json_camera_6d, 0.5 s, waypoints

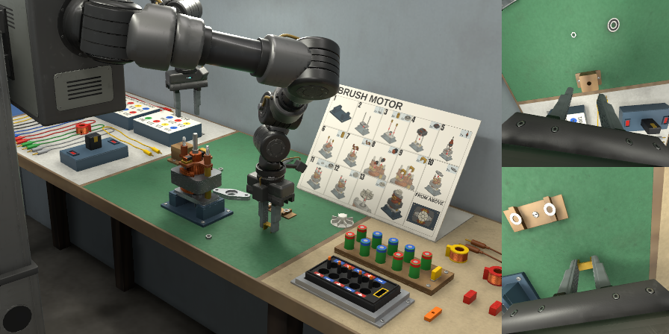R 44 136 1647, -1 92 39, 72 28 -64, 25. L -182 -160 1991, -1 92 40, -92 15 -37, 45. Base. Camera 1678, 1 -92 -40
{"right": {"position": [0.044, 0.136, 1.647], "rotation": [0.698, -0.274, 0.662, 0.716, 0.285, -0.637], "gripper": 0.025}, "left": {"position": [-0.182, -0.160, 1.991], "rotation": [0.403, 0.368, -0.838, -0.915, 0.155, -0.372], "gripper": 0.045}, "base": [0.000, 0.000, 0.000]}

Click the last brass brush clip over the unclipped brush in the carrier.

{"right": {"position": [-0.007, -0.005, 1.611], "rotation": [0.698, -0.274, 0.662, 0.716, 0.284, -0.637], "gripper": 0.015}, "left": {"position": [-0.182, -0.160, 1.991], "rotation": [0.403, 0.366, -0.839, -0.915, 0.155, -0.371], "gripper": 0.045}, "base": [0.000, 0.000, 0.000]}
